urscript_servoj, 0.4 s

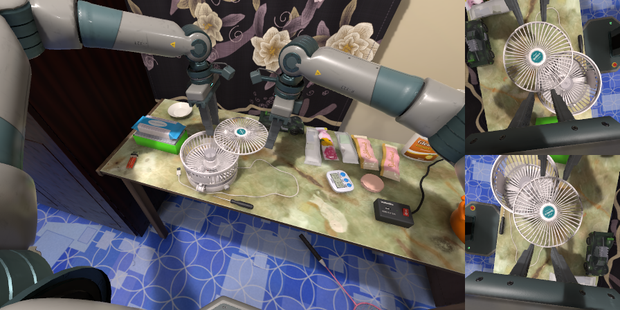R joints 85 10 -82 85 -94 91 -17, 627 54 142, 0 10 -99, 100 1 0, 44. L joints 109 42 -118 99 -75 68 -39, 628 247 141, 1 -11 -99, -100 -1 -1, 43. Torso joints 606. Base. Head 17 48. Camera 132 25 609, 63 20 -75, 30 -95 0
servoj([1.4848, 0.1815, -1.4369, 1.4753, -1.6413, 1.5804, -0.2921]) # right
rq_move(167) # right
servoj([1.8963, 0.7409, -2.0637, 1.7265, -1.3052, 1.1825, -0.6854]) # left
rq_move(169) # left
set_torso([0.606])
set_base([0.000, 0.000, 0.0000])
set_head([0.3028, 0.8400])

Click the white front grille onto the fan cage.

servoj([1.4764, 0.0967, -1.4411, 1.5502, -1.6561, 1.5647, -0.1312]) # right
servoj([1.9479, 0.8982, -2.1034, 1.8757, -1.3319, 1.1862, -0.7008]) # left
set_base([0.000, 0.000, -0.0003])
